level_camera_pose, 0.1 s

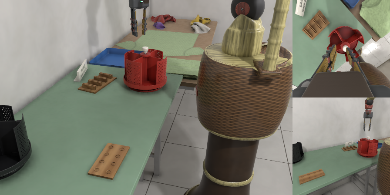R -31 403 1511, 1 100 0, 88 -1 47, 36. Base. Camera 699, 0 46 89, 100 -1 0
R492601628501600500588499547036 B500500500

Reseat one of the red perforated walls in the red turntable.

R487605629501600500595499531023
